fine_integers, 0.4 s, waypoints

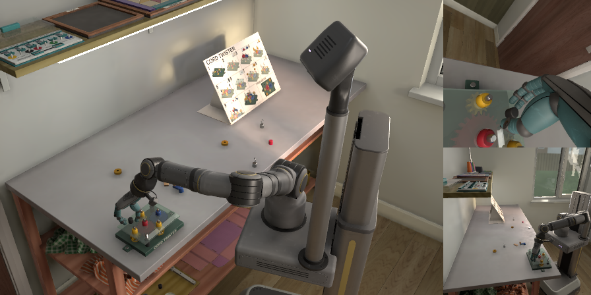R 521 189 59, -6 -7 -100, 92 39 -9, 26, tips 13 19 105, 20 57 105, 6 58 105. Base. Camera -91 1171 1110, 25 -79 -57, -95 -30 0
52125,18871,5950,-17245,-26099,1501,2566,1313,1934,10455,2021,5692,10489,558,5829,10522,0,0,0

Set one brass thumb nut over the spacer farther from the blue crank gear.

52126,18874,6024,-17240,-26093,1502,4201,1312,1159,10481,2016,6682,10513,557,6639,10569,5,-8,0
